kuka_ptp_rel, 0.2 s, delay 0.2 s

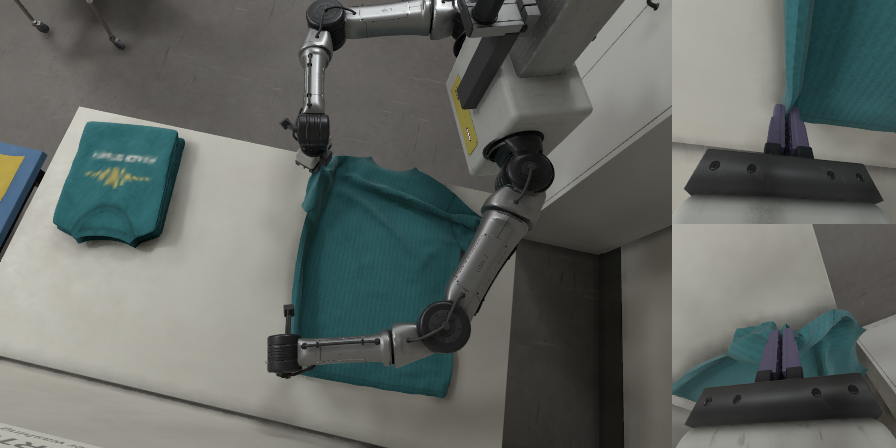R joints 83 12 -86 95 83 -93 -58, 485 35 107, 1 0 -100, -63 -77 0, 3. L joints 80 55 -88 59 88 -82 77, 603 526 54, 0 0 -100, -95 31 0, 4. Torso joints 235. Base. Camera 534 575 1138, -8 -33 -94, -99 14 3

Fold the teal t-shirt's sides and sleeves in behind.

R: PTP_REL {A1 0.00, A2 -1.02, A3 0.13, A4 3.54, A5 0.14, A6 -0.87, A7 5.64}
R: GRIP(0.6)
L: PTP_REL {A1 -0.09, A2 2.38, A3 0.28, A4 3.18, A5 -0.14, A6 -0.25, A7 0.81}
L: GRIP(0.0)
